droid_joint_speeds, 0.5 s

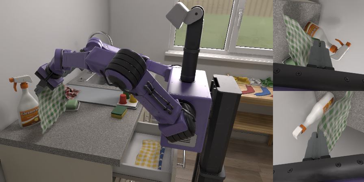R joints 92 34 111 87 60 73 112, 659 -51 1164, 60 51 -62, -73 2 -69, 2. L joints 148 25 37 90 -52 -47 -32, 660 158 1165, 68 -11 -72, 73 -1 69, 2. Torso joints 731. Base. Camera 93 903 1555, 18 -90 -41, -98 -21 4

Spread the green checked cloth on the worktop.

[-0.12, 0.15, -0.02, 0.32, -0.15, -0.11, 0.21, 0.97, 0.13, 0.01, -0.16, 0.33, -0.35, 0.25, 0.29, 1.00, -0.001, 0.000, 0.000, 0.000]
